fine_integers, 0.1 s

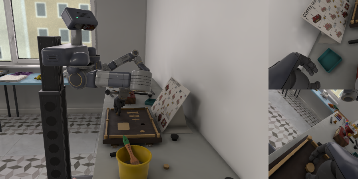R 264 60 59, -1 1 -100, -23 97 2, 31, tips 14 24 124, 24 70 126, 7 70 126, -10 40 61, -22 40 55. L 493 502 180, 0 0 -100, -77 64 0, 21, tips 15 -29 124, 24 -65 126, 7 -65 126, -10 -40 66, -21 -39 60. Base. Camera 241 -1188 555, 10 96 -26, 100 -9 2
26366,6009,5947,3697,-31148,-237,3080,1438,2392,12418,2406,6983,12584,667,6961,12550,-1039,4037,6089,-2157,4001,5456,49344,50173,18017,13246,-28459,18,2133,1479,-2867,12450,2375,-6498,12553,668,-6502,12565,-1026,-3992,6626,-2123,-3939,5987,0,0,0

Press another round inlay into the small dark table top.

26416,6013,6008,3698,-31147,-235,3040,1522,2406,12420,2406,6883,12584,664,7014,12553,-1039,4037,6289,-2157,3901,5856,49345,50182,17998,13248,-28460,9,2106,1483,-2879,12495,2325,-6443,12560,672,-6518,12572,-1036,-3991,6628,-2091,-3940,5998,4,-1,3
